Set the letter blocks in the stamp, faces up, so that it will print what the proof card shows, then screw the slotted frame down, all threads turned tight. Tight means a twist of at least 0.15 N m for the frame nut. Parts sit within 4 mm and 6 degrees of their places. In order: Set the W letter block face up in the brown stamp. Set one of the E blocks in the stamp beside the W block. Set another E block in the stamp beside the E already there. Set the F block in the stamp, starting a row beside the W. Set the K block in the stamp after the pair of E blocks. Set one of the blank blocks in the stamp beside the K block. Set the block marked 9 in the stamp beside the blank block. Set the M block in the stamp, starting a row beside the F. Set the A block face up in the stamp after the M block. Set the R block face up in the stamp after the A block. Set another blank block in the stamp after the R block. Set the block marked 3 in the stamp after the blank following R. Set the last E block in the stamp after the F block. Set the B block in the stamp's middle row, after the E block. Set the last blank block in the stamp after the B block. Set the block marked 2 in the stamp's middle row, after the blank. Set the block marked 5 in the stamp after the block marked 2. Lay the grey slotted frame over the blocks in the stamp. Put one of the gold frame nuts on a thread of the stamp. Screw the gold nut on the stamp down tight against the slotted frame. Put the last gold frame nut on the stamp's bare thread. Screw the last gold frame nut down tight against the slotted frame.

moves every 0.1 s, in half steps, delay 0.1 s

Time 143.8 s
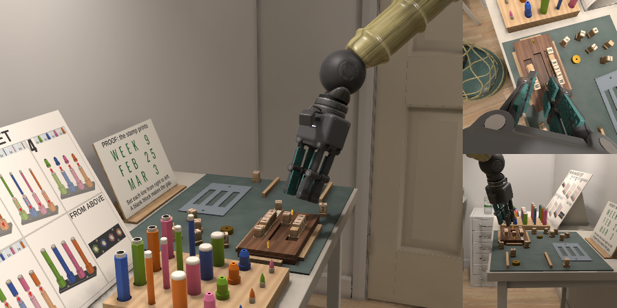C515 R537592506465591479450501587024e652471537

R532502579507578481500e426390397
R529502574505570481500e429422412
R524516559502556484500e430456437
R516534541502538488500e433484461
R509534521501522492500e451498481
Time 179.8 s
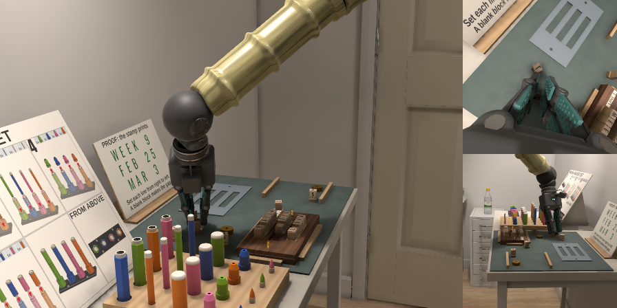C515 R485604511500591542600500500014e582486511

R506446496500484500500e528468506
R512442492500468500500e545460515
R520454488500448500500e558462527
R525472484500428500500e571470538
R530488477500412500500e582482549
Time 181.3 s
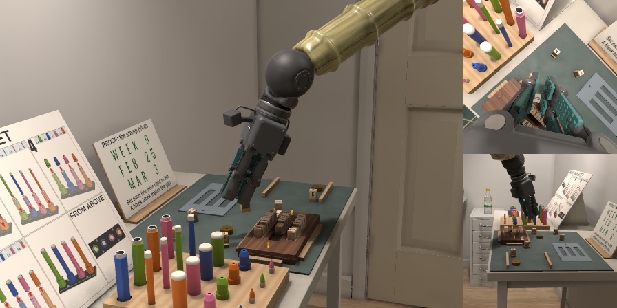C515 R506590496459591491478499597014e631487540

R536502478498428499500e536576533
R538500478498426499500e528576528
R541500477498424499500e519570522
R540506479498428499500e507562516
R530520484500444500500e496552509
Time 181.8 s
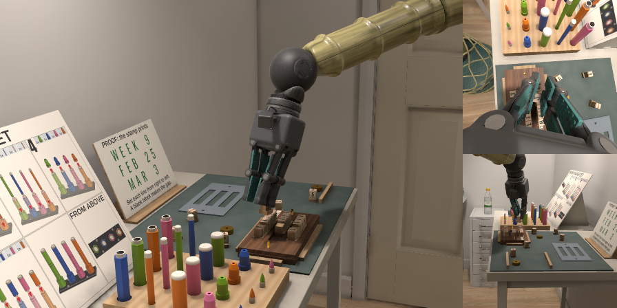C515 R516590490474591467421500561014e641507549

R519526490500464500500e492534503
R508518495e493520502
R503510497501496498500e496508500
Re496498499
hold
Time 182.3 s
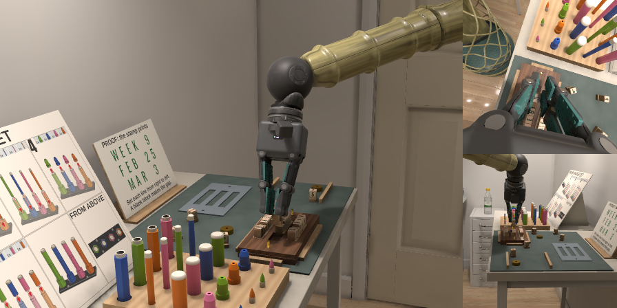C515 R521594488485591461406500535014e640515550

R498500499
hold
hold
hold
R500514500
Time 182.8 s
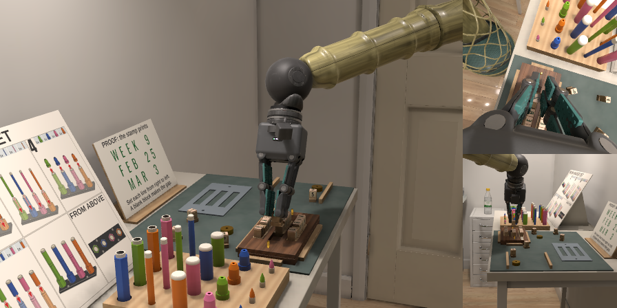C515 R521595487485591461406500535014e640514550

R500528500
R500528500503500499500
R500520500
R499512502500500500500
R500510504
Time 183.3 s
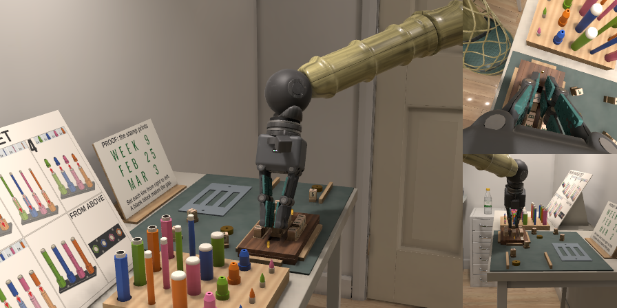C515 R521600487486591462406500535014e638516550

R501508503
R500506500500500500503
hold
hold
hold
R500476500e504492500
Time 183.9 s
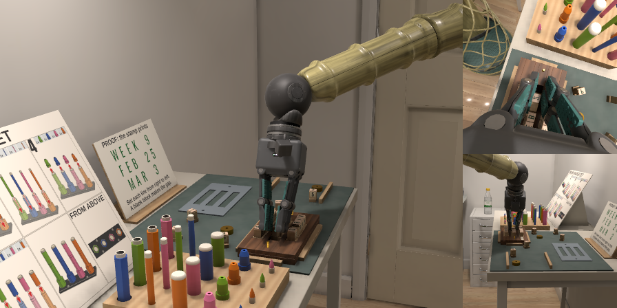C515 R521602488486591461406500535017e638517550

R501454503500502500507e511482500
R506452517500512500500e525474501
R513466537500526500500e544472504
R524482565500546500500e564474506
R531494591500564500500e584468505
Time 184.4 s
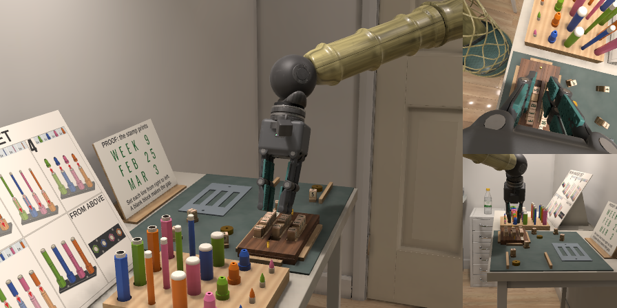C515 R523593492482591463410500544024e644512551

R538498611500576500500e596460501
R543498622500582500500e594458496
R547500628500586500500e585452490
R548500626500586500500e572454487
R544498613500578500500e554458487
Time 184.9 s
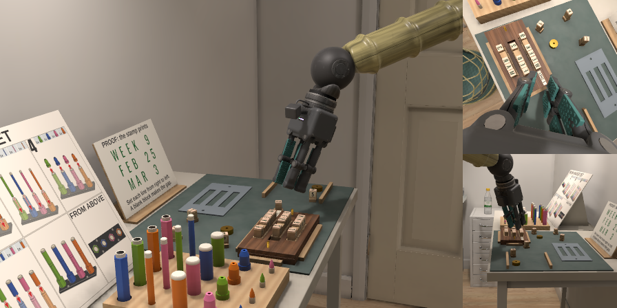C515 R533592523461591484462500592024e668502550

R540504603502570501500e539464487
R532518579503554499500e520480493
R520532553501536498500
R509528527501518498500
R502516507503506499500
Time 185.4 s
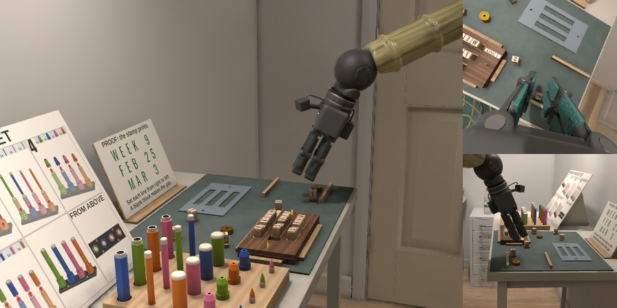C515 R543596547458591507518501598024e677496548

hold
R499502497
hold
hold
hold
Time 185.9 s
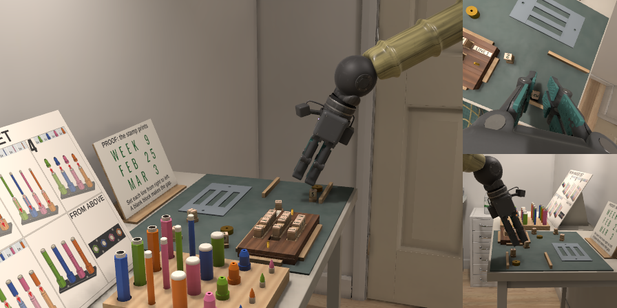C515 R543598548459591509521500598024e676496548

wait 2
R500522500500498500500
R498540499
R498534499
R500516500500500500488
Re501512503
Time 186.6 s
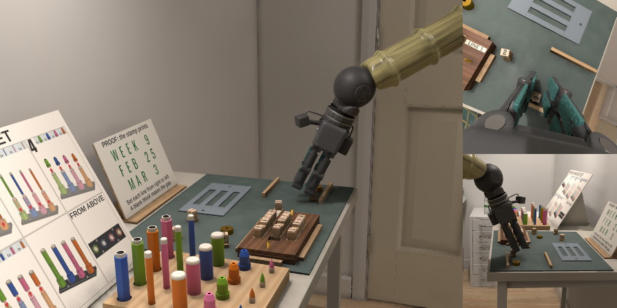C515 R543604548459591508520500598024e674498549

R501502498
hold
hold
R498498499
R498494499
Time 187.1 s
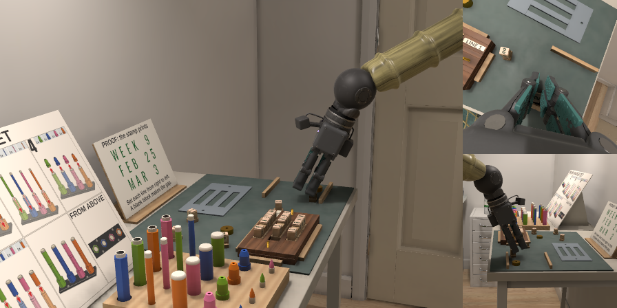C515 R543605548459591508520500598014e675500549

R500478500
R500460496500498500500
R494444483500488500500
R484442464500478500500e508482495
R474454441500464500500e494498500
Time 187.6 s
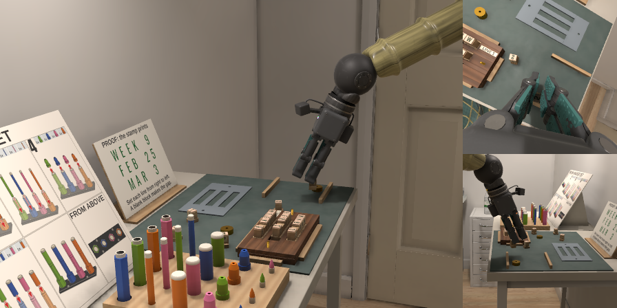C515 R542595546458591506514500599014e676495548

R467474419500450500500e479512505
R460490403500438500500e464524510
R457498394498432499500e450534513
R458500387498430499500e442534512
R460500388499430502500e434538509
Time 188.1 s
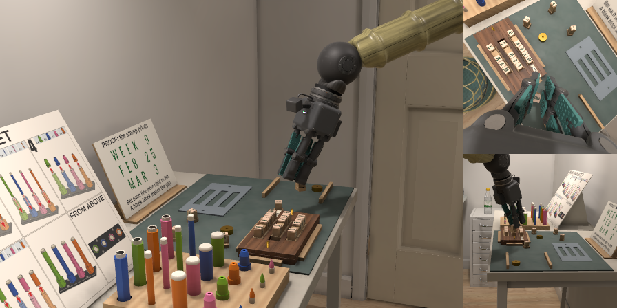C515 R533590521462591484461500592014e669499549

R462500389499430502500e427538506
R462500393498432499500e417542504
R464500400498436499500e416538500
R467502412499442502500e420530495
R478512436499456502500e438530495
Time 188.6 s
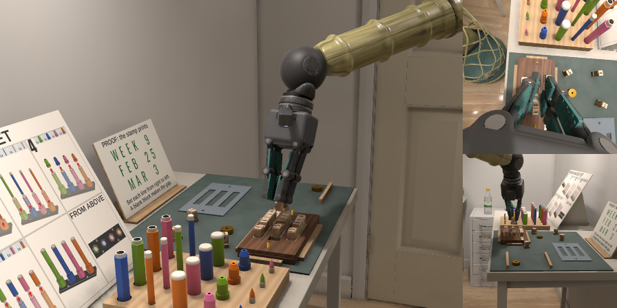C515 R523590492479591464414500551014e648508550

R487522456500472500500
R493522478500486500500
R498512495
R500504500
hold
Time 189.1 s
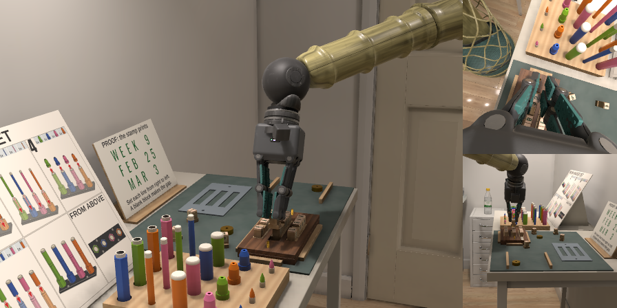C515 R520594484486591461406500535014e637513549

hold
R500502500
hold
R500500500
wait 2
R500514500
R500526500501502498500
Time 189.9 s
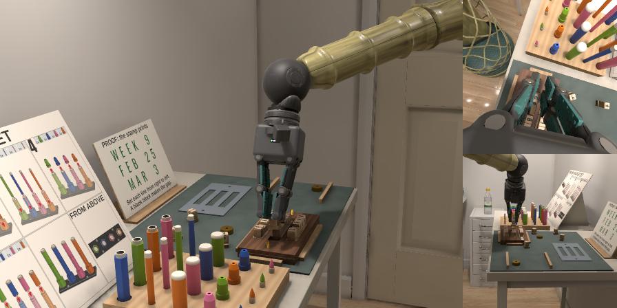C515 R520594484485591461406500535014e637513549

R500524500
R500516500
R500510500
R500506500
R500506500e500508500
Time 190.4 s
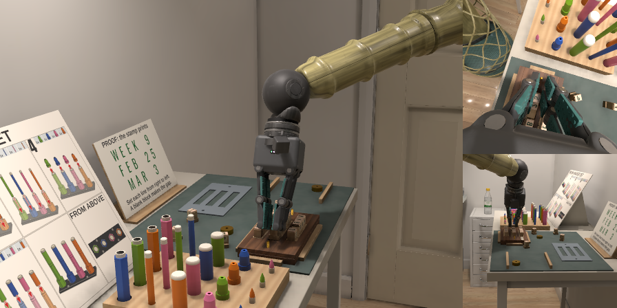C515 R520600484486591461407501536014e636515549

R500508500e499514502
R500506500e499510502
R500504500e498502499
hold
hold
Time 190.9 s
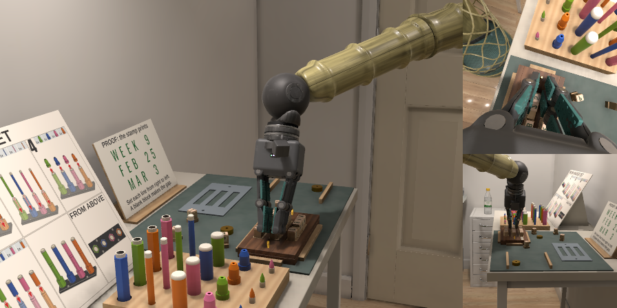C515 R520601484486591461407501536014e636517550

R498500499
hold
hold
hold
R500500500500500500503
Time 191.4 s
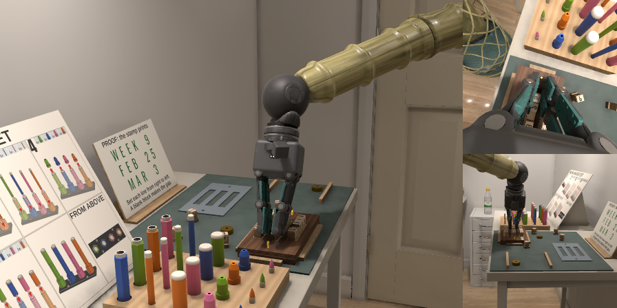C515 R520602484486591461407501536014e636517550

hold
hold
hold
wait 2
R501476498
R499454502500500500540
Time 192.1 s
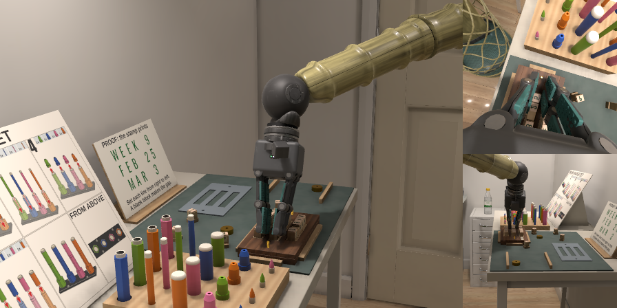C515 R520601484486591461407501536017e636517550

R494448517503500499540
R486458537507500498540e498476495
R476476563510500495540e491482495
R466494588515500495540e479484492
R458502604517500494540e468488490
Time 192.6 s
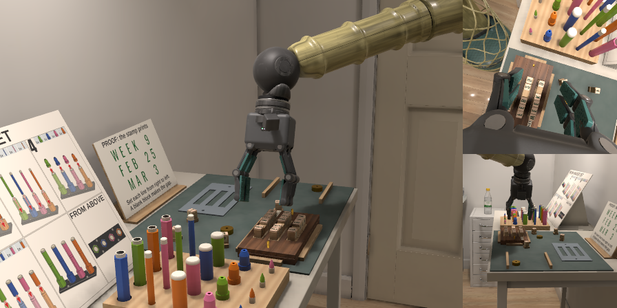C515 R516591495488593466407501536082e636510548

R456504614520500493518e460488487
R454506619523500492500e456492485
R454506619522500493500e453494484
R454506619522500493500e447496482
R456506620522500493500e446496479
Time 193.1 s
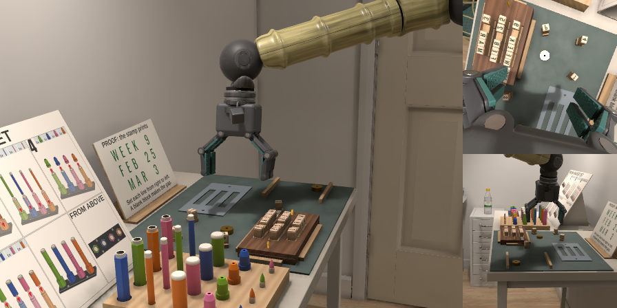C515 R504592527494598483406501535112e625508545

R458506610522500493500e447498477
R463512597519500495500e448508480
R472556573514500497500e456534487
R481596550511500498500e464554493
R492580527
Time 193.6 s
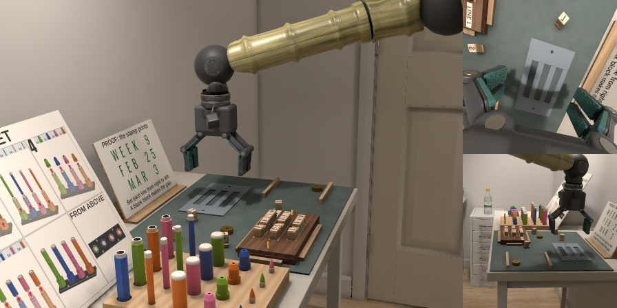C515 R494600552500600498406501535112e611512540

R497532507
R501504498
R501504498
hold
hold
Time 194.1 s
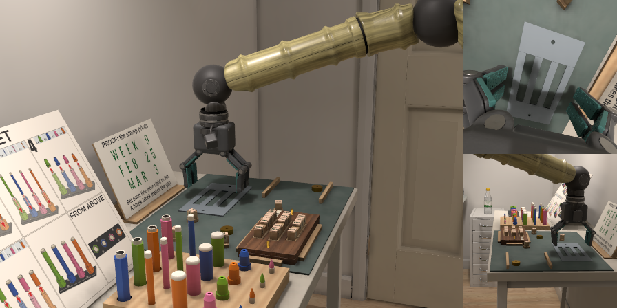C515 R493608554500600500406500535112e608517539

hold
hold
hold
R503512499
R503524497503500499500
